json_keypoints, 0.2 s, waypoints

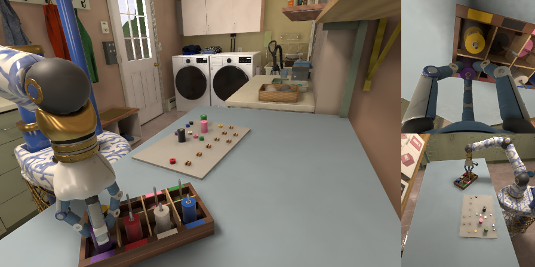R 545 -189 64, 1 -2 -100, 77 64 0, 22, tips 0 -19 146, 16 9 146, -17 9 146. Base. Camera 876 -316 365, -55 74 -39, 81 58 -5
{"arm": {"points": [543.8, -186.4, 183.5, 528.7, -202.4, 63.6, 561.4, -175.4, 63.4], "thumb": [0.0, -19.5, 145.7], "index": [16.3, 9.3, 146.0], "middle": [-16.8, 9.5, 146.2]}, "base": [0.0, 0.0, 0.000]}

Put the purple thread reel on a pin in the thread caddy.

{"arm": {"points": [543.6, -186.4, 177.5, 534.3, -197.8, 57.6, 555.8, -180.0, 57.5], "thumb": [0.0, -20.5, 145.6], "index": [15.3, 9.3, 146.0], "middle": [-15.8, 9.5, 146.2]}, "base": [-0.1, -0.1, 0.000]}
